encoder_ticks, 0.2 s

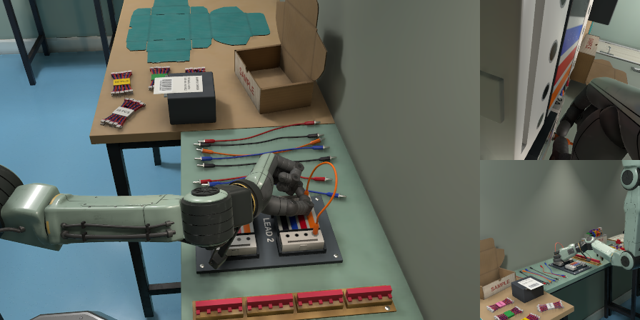R joints 12 -5 103 63 -63 -145, 604 72 45, 91 10 -40, -11 99 -1, 0, tips 22 45 129, 25 65 131, 8 54 76, -14 52 67. Torso joints 619. Base. Camera 416 -525 633, 8 77 -64, 100 -9 1
2183,1993,3220,2767,1331,397,0,22,45,129,25,65,131,8,54,76,-14,52,67,619,0,0,2048

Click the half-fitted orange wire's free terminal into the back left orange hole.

2182,1995,3196,2767,1335,385,0,25,65,117,29,45,117,8,54,76,-14,52,67,617,0,0,2048
